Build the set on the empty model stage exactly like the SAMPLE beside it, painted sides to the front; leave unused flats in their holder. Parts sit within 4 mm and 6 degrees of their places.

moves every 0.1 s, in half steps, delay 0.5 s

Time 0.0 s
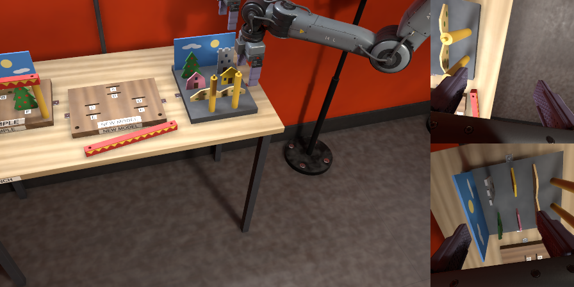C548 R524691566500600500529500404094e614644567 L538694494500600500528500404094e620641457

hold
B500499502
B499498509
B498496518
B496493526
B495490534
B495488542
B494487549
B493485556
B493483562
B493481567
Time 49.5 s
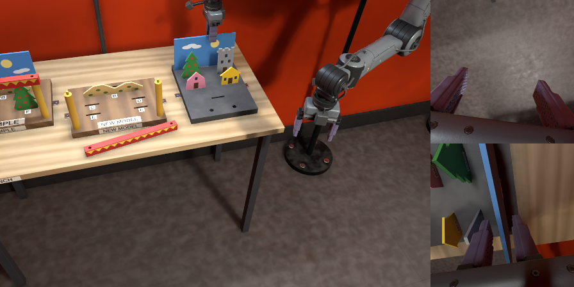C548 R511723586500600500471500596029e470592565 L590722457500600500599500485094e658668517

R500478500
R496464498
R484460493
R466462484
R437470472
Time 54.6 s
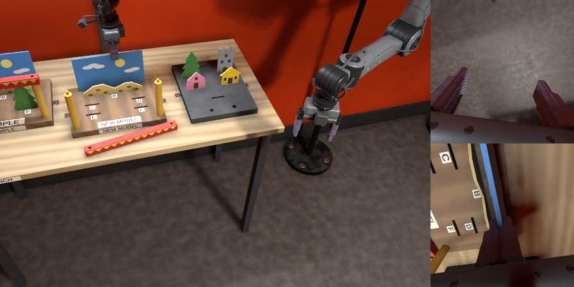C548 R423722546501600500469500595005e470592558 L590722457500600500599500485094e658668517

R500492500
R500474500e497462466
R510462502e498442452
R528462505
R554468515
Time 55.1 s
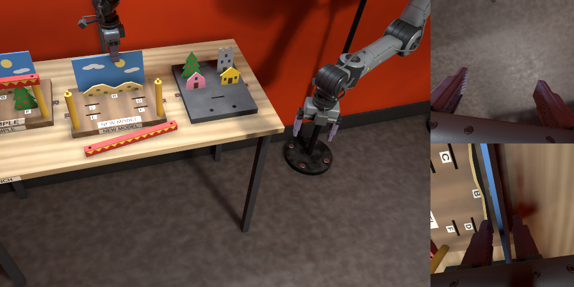C548 R423723546500600500469500595030e470592558 L590722457500600500599500485094e658668517

R580476524500502500500
R597484528
R603494529500502500500
R604502527
R604510527500502497500
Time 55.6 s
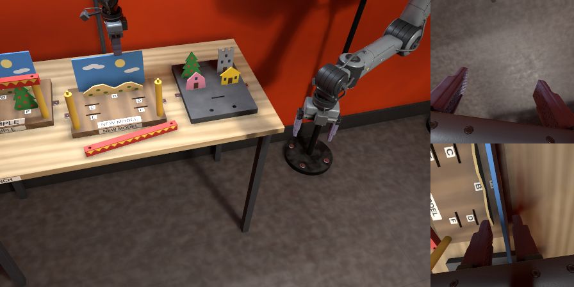C548 R430714548500600500468500595030e470578548 L589722457500600500599500485094e658668517

R604514527
R604518527500502500500e497514503
R603520529
R601522527
R590524523
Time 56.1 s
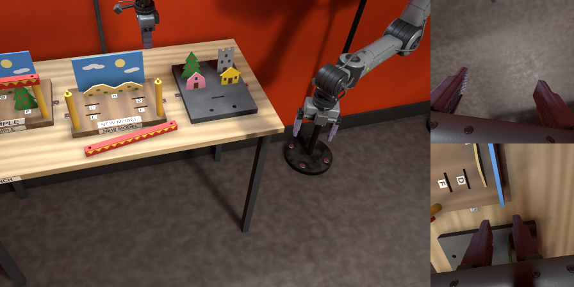C548 R458713555500600500471500596030e471569544 L590722457500600500599500485094e658668517

R575526521
R548536514
R522550508
R506552500
R500544500
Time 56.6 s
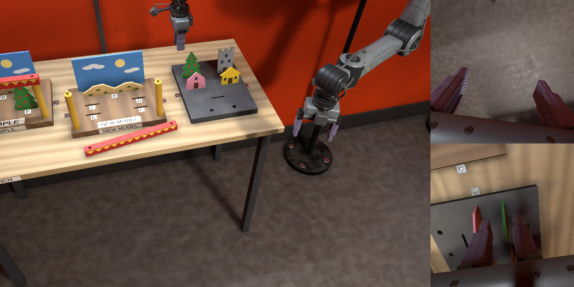C548 R486718563500600500471500596030e470576549 L590722457500600500599500485094e658668517

R499528498
hold
R499502498
hold
hold
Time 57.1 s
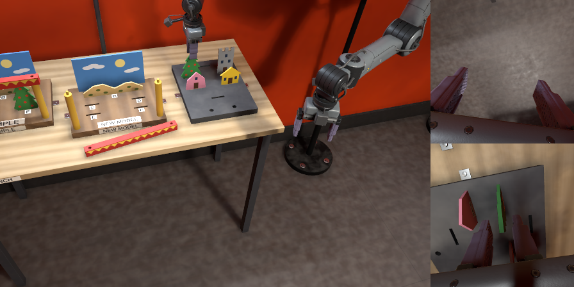C548 R493731565500600500471500596030e470588559 L590722457500600500599500485094e658668517

R500500500500500500470
hold
hold
hold
hold
hold
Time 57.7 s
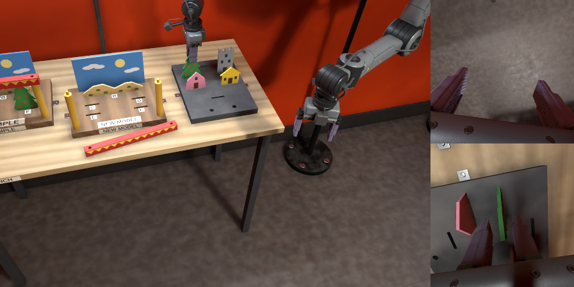C548 R493732564500600500471500596030e470590560 L590722457500600500599500485094e658668517

hold
hold
R500490500
R500474500
R495464497
R489460491
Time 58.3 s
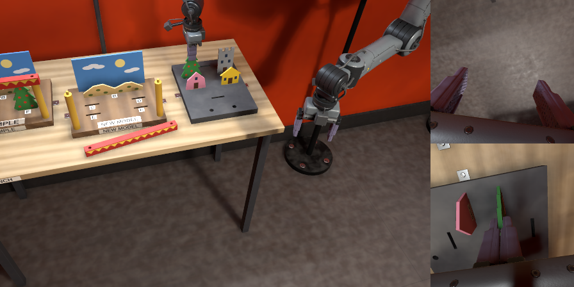C548 R493732564500600500471500596005e470590560 L590722457500600500599500485094e658668517

R477464475
R458472454
R443478438
R435482432
R432488429
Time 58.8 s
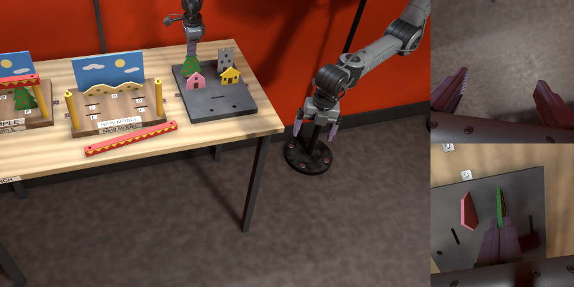C548 R492725563500600500471500596005e469583555 L590722457500600500599500485094e658668517

R434492428
R432496426e501500492
R431502427
R432506429
R432512429
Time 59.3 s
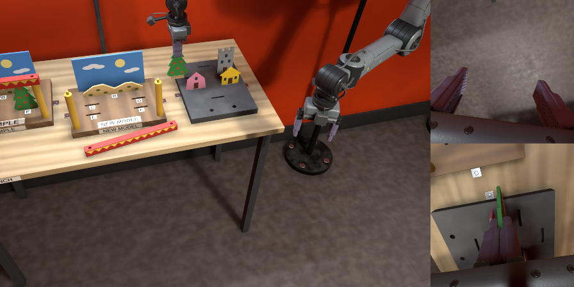C548 R476719547500600500471500596005e470574548 L589722457500600500599500485094e658668517

R439516434
R447520443
R461524460
R478524480
R492518491
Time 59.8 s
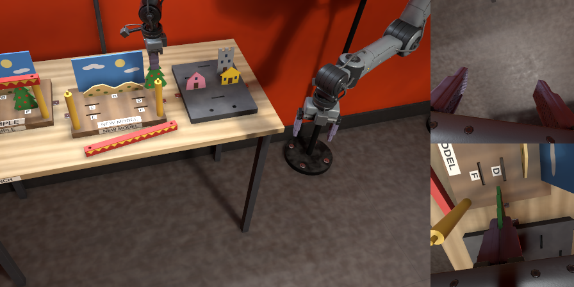C548 R457720527500600500471500596005e469579550 L590722457500600500599500485094e658668517

hold
R499502498
hold
hold
R501506502
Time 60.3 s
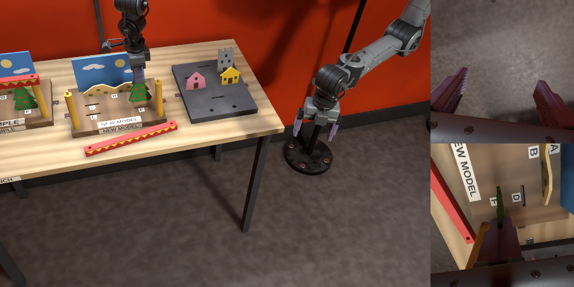C548 R448726517500600500472500596005e471601562 L590722457500600500599500485094e658668517

R501512502499500498500
R501510502
hold
hold
hold
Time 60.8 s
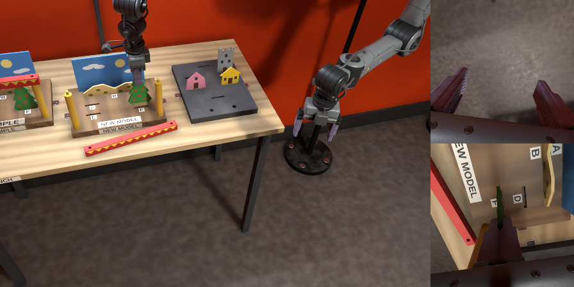C548 R448727517500600500471500596005e471602562 L589722457500600500599500485094e658668517

hold
R502502499503500500500
R500506497
R502508499
R498510501
R500516503
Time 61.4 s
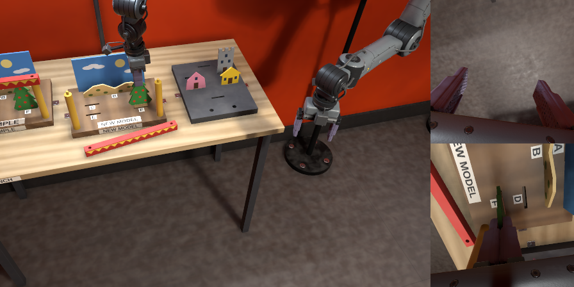C548 R448728517501600500471500596005e472604562 L590722457500600500599500485094e658668517

R501516502500496500500
R500512500500494500500
R500508500
hold
hold
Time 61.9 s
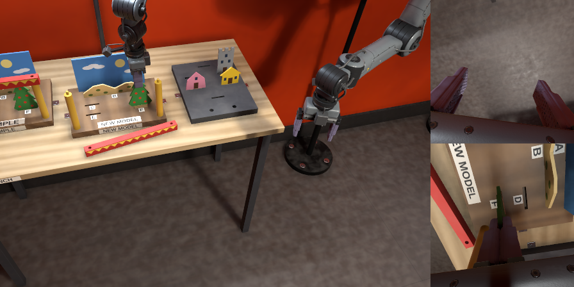C548 R448730517501600501471499596005e473608563 L589722457500600500599500485094e658668517

hold
R501502502500498500525
hold
hold
hold
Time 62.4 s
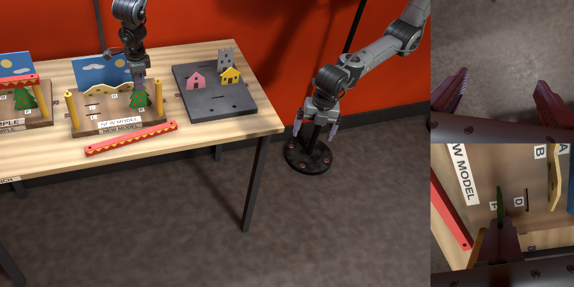C548 R448732517501600501470500595005e473610563 L589722457500600500599500485094e658668517

hold
R499498498
R499488498
R497470500
R498454501
R503446503
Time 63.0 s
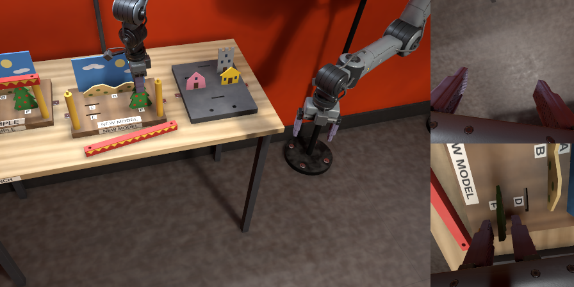C548 R448733517501600501469500595030e473610563 L590722457500600500599500485094e658668517

R518452509500500500500e483380436
R539460525e495380426
R553464541
R563470556498502501500
R573476564497502505500
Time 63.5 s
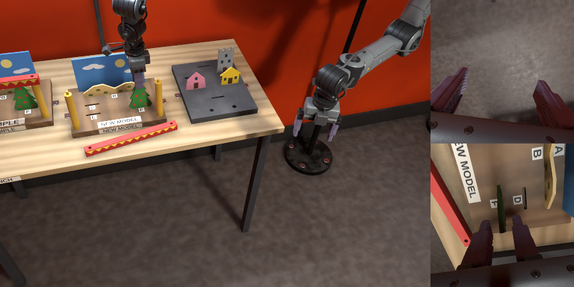C548 R448725518500600501469500595030e470596559 L589722457500600500599500485094e658668517

R575480567498502507500
R571484568496502508500
R567490569496500508500
R566492572498500510500
R566494572496500511500
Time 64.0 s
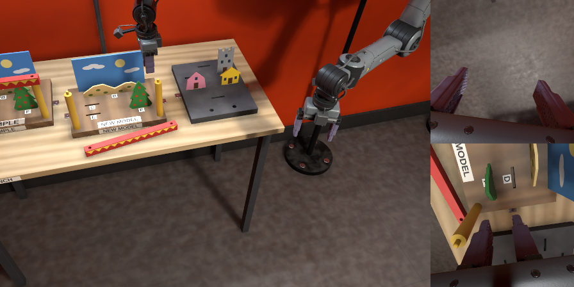C548 R461715528499600500469500595030e471570546 L589722457500600500599500485094e658669517

R566498572496500511500
R569502570496500511500
R572504567496500511500
R577508560496500508500
R584510552496500508500
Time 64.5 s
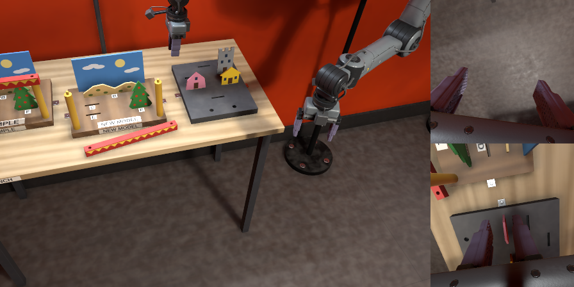C548 R481711547490599497471500596030e472567547 L590722457500600500599500485094e658668517

R590514545496500508500
R592518540498502507500
R592522535
R587528526498500504500e550604599
R570534514e554584585
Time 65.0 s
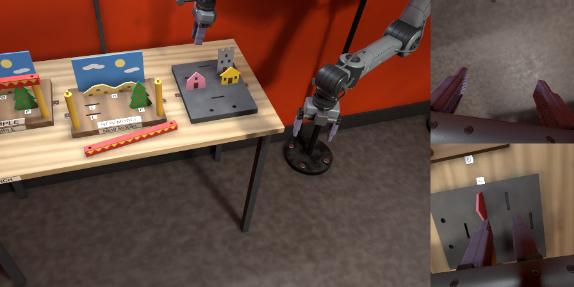C548 R501712565480598494471500596030e470584558 L589722457500600500599500485094e658668517

R549540511e545560556
R521550503e528540526
R507556499
R502548499
R499534498
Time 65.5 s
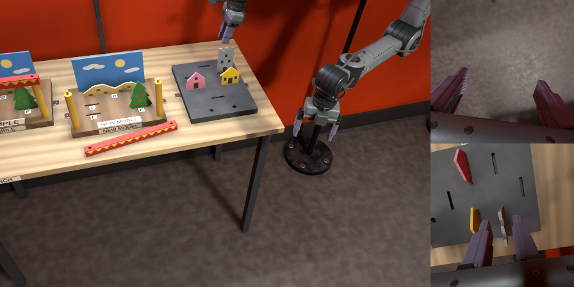C548 R526718575476597493472500596030e480613583 L590721457500600500599500485094e658668517

hold
R500502500
R500500500
hold
R499500498500500500470
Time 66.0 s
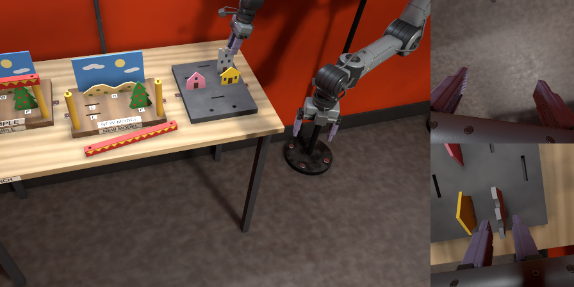C548 R531731576475596492472500596030e486621587 L590722457500600500599500485094e658668517

hold
hold
hold
hold
hold
R501494502
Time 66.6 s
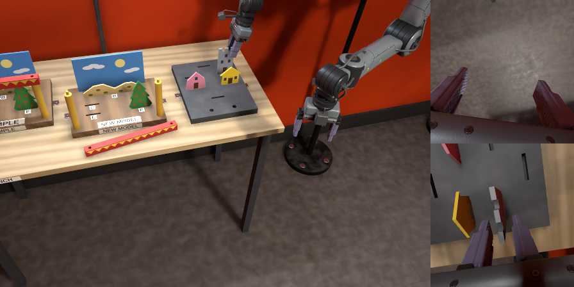C548 R531732576475597493472500596030e486621587 L590722457500600500599500485094e658668517

R501478502
R497464500
R488458495
R473460486
R448464473
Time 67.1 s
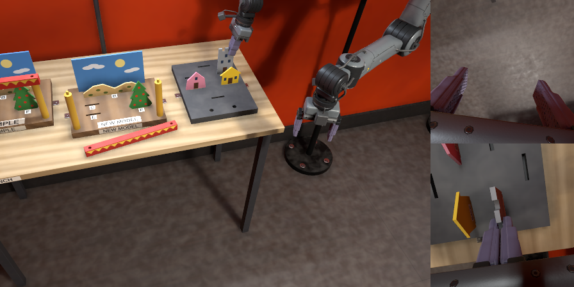C548 R531732576475597493472500596005e486621587 L590722457500600500599500485094e658668517

R427468463
R414474457
R413482456
R412486454
R410486453
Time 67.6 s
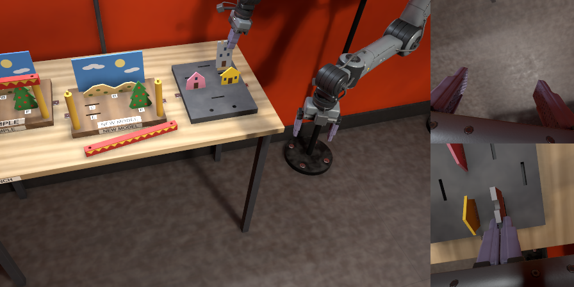C548 R527722574475597493472500596005e479611581 L590722457500600500599500485094e658668517

R410488453
R410490453
R412494451
R412494449
R413496450
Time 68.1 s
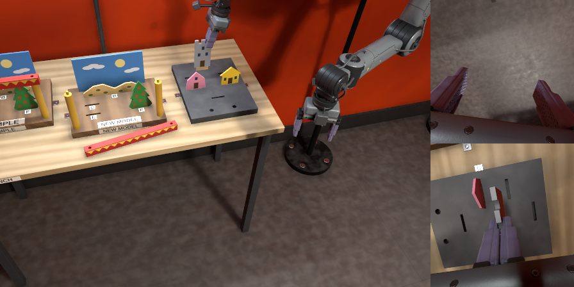C548 R503716562475596492471500596005e470586559 L590722457500600500599500485094e658668517

R412498451
R412500451500498500500
R411502450
R410504453
R410506455
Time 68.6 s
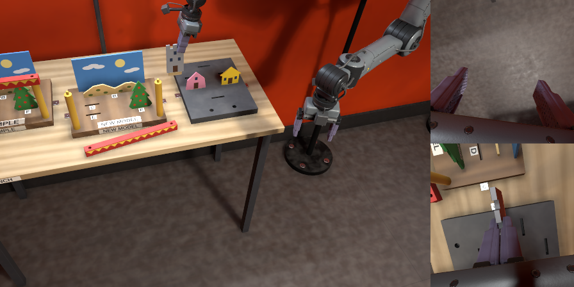C548 R477714548475597492472500596005e470572550 L590722457500600500599500485094e658668517

R408508460
R405510462
R405512462
R407514464
R406516467
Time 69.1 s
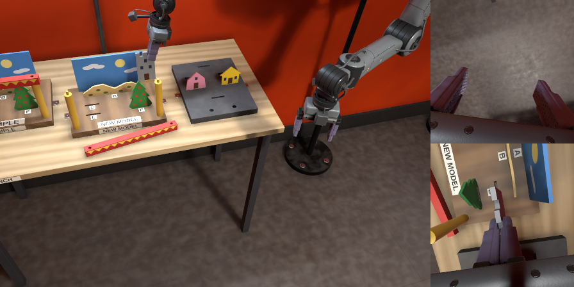C548 R452715534475597492471500596005e470572550 L590722457500600500599500485094e658668517

R406520469
R415524477
R437528485
R465530490
R484526493
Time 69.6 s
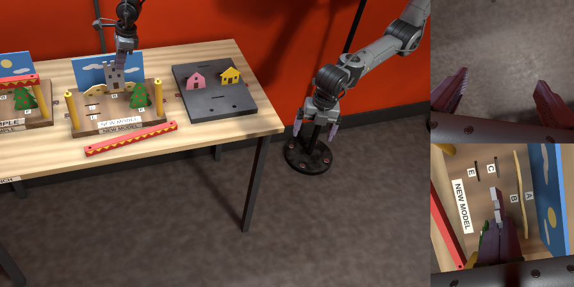C548 R426718524476597492471500596005e469587556 L590722457500600500599500485094e658668517

hold
R497502500
hold
hold
R500506500
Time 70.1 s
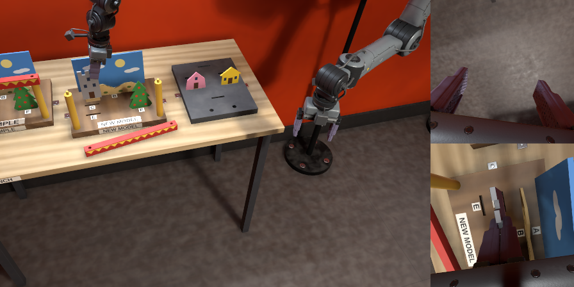C548 R409725519476597492471501596005e473611558 L590722457500600500599500485094e658668517

R498508501
R498506501
hold
hold
R500500500
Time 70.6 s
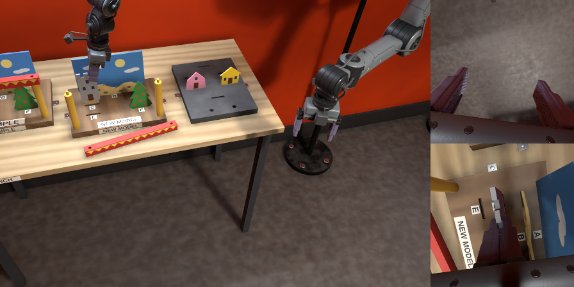C548 R409726519475597492471500596005e473612558 L590722457500600500599500485094e658668517

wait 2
R500502500
R500506500
R500508500
R502512499
R500514500
R500514500500498500500
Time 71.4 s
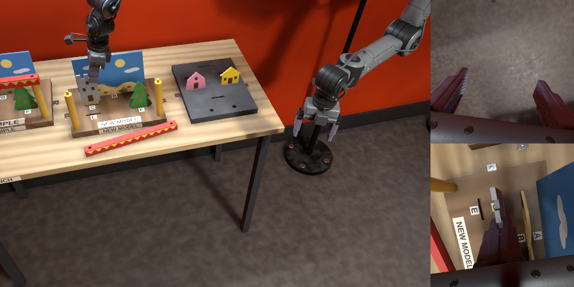C548 R408728519475597492471500596005e474613557 L590722457500600500599500485094e658668517

R498512501500494500500
R500508500
hold
hold
hold
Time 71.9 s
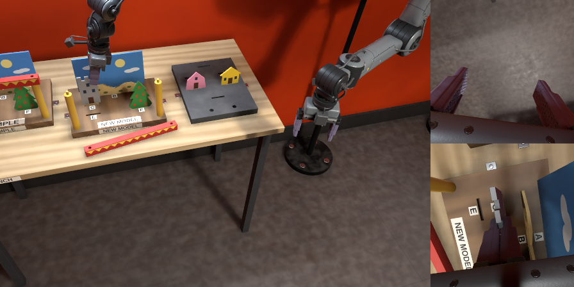C548 R408731519475597492471500596005e475617556 L590722457500600500599500485094e658668517

R501504502500498500525
hold
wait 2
R500502500
hold
R500494500
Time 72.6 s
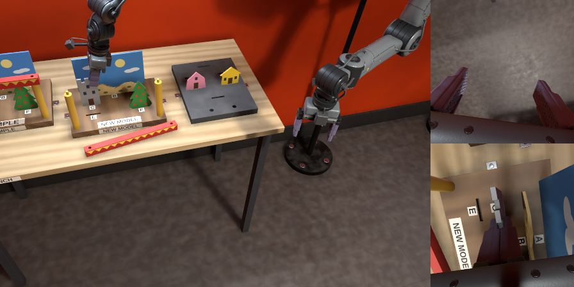C548 R408732519475597492469500595005e475618556 L589722457500600500599500485094e658668517

R500480500
R498462501
R500444497
R508438491500500500520
R525448474
